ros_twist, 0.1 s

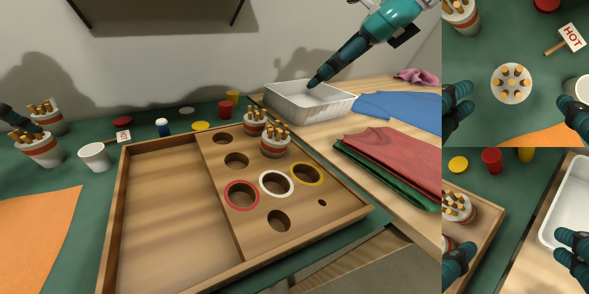R 460 -370 168, 46 26 -85, 50 -87 0, 79, tips 0 -49 146, 12 48 147, -12 48 147. L 553 263 117, 37 -18 -91, -42 -91 1, 85, tips 0 52 146, 12 -51 147, -12 -51 147. Base. Head -20 40. Camera 188 -29 271, 72 -26 -64, -34 -94 0

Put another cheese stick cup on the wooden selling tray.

right_twist: {linear: {x: 0.000, y: 0.000, z: 0.000}, angular: {x: 0.00, y: 0.00, z: 0.00}}
right_gripper: {position: 0.080}
right_thumb: {thumb_x: 0.000, thumb_y: 0.000, thumb_z: 0.000}
right_index: {index_x: 0.000, index_y: 0.000, index_z: 0.000}
right_middle: {middle_x: 0.000, middle_y: 0.000, middle_z: 0.000}
left_twist: {linear: {x: 0.034, y: -0.008, z: -0.087}, angular: {x: 0.04, y: -0.01, z: 0.00}}
left_gripper: {position: 0.084}
left_thumb: {thumb_x: 0.000, thumb_y: -0.022, thumb_z: 0.000}
left_index: {index_x: 0.000, index_y: 0.000, index_z: 0.000}
left_middle: {middle_x: 0.000, middle_y: 0.000, middle_z: 0.000}
cmd_vel: {linear: {x: 0.000, y: 0.000}, angular: {z: 0.00}}
head: {pan: 0.00, tilt: 0.00}
